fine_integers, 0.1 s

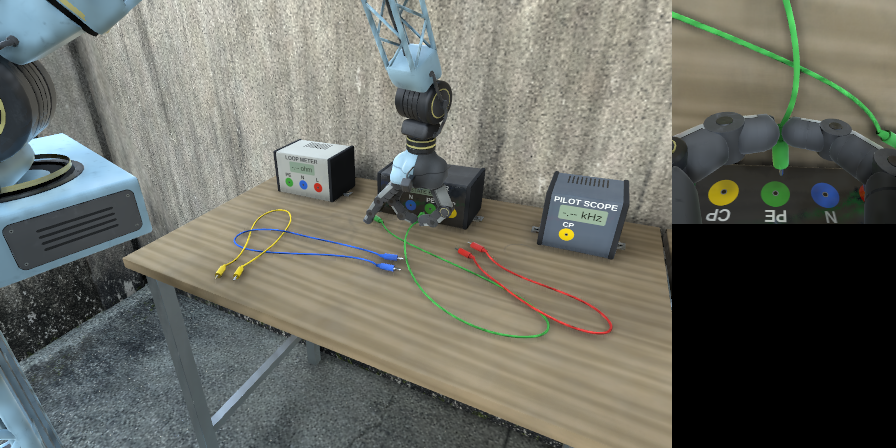R 720 -157 41, 6 5 -100, -29 96 3, 1, tips 0 -16 158, 30 107 170, 0 9 161, -30 107 170. Camera 15 -661 489, 60 66 -46, 72 -69 -5
71997,-15675,4105,-4556,30429,673,115,0,-1575,15782,3034,10687,16980,0,870,16062,-3034,10674,16969

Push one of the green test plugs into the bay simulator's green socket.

73589,-15350,4148,-4555,30433,662,0,0,-1285,15656,3034,10668,17025,0,400,15790,-3034,10713,16943
